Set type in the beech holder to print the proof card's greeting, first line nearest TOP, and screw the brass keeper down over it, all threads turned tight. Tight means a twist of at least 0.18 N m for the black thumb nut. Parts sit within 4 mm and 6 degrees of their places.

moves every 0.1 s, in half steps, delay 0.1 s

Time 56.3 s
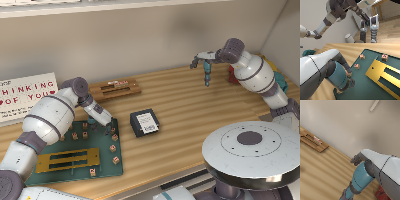C547 R594696487500600500461500592119t521486652i530630654m506630655e698705440 L476734411499600504406498533011t521464653i523420655m509446592e422683318

L487502366492592502500e495506467
L488502377492586502500e496502464
L488504390492576502500e496498460
L490518418494558501500
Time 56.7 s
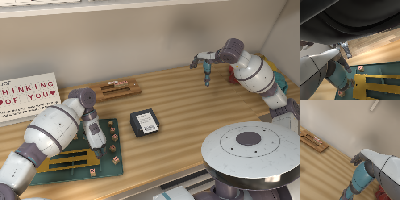C547 R594696487500600500461500592119t521486652i530630654m506630655e698706440 L474735385500600502443498582011t521464653i523420655m509446592e421684308

L495534445495538503500
L497538470496520502500
L497528490
L499516498
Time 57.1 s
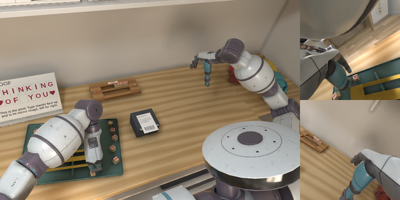C547 R594696487500600500461500592119t521486652i530630654m506630655e698705440 L472740375500600501465499594011t521464653i523420655m509446592e421685303

L500506500498500501500
hold
hold
hold
L500508496
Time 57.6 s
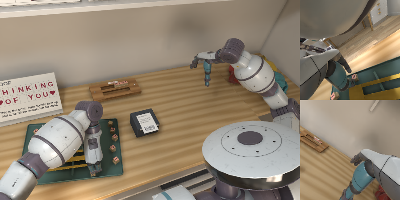C547 R594696487500600500461500592119t521486652i530630654m506630655e698705440 L472742375500600500465500594011t521464653i523420655m509446592e421686303

L501514488
L501518488
L501520493
L500520496
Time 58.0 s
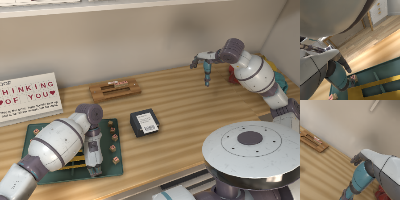C547 R594696487500600500461500592119t521486652i530630654m506630655e698705440 L473745373500600500465500594011t521464653i523420655m509446592e421687302

L499518498
L498514501
L498510501t500499500i500502500
L499506503t500496500i500505500
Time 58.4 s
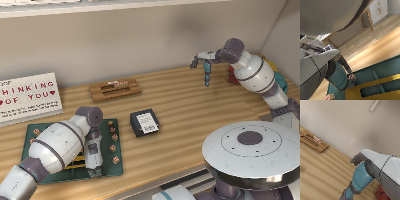C547 R594696487500600500461500592119t521486652i530630654m506630655e698705440 L472748373500600500465500594011t521464653i523420655m509446592e421688301

L499504503
L499504503t500496500i501505500
Lt500501500i500502500
Lt500495499i501506498m500500499
